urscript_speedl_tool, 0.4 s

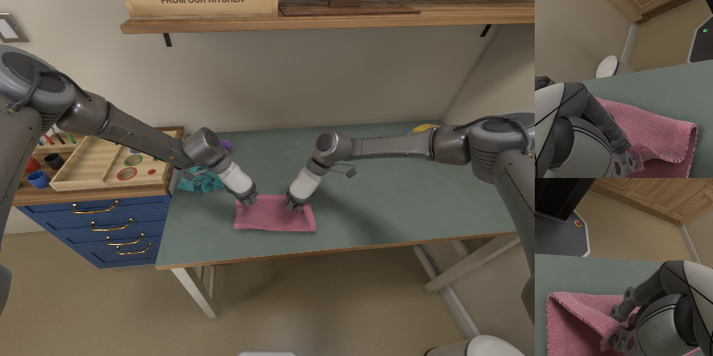R 103 595 446, -7 97 23, -67 12 -73, 0, tips 19 50 132, 31 62 136, 6 62 136, -12 55 131. L -80 584 458, 8 97 24, -81 -8 58, 0, tips 19 -50 131, 19 -65 136, 6 -60 135, -11 -56 132. Base. Head 0 46. Camera 1441, 0 72 69, 100 0 0

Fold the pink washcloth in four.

speedl(in_tool([-0.009, -0.021, 0.058, -0.18, 0.17, 0.01]), a=5) # right
rq_move(255) # right
set_thumb([0.000, 0.000, 0.000]) # right
set_index([0.000, 0.000, 0.000]) # right
set_middle([0.000, 0.000, 0.000]) # right
set_ring([0.000, 0.000, 0.000]) # right
speedl(in_tool([-0.019, 0.014, 0.074, 0.15, 0.20, -0.02]), a=5) # left
rq_move(255) # left
set_thumb([0.000, 0.000, 0.002]) # left
set_index([0.000, 0.000, 0.000]) # left
set_middle([0.000, 0.000, 0.000]) # left
set_ring([0.000, 0.000, 0.000]) # left
set_base([0.000, 0.000, 0.000])
set_head([0.00, 0.00])
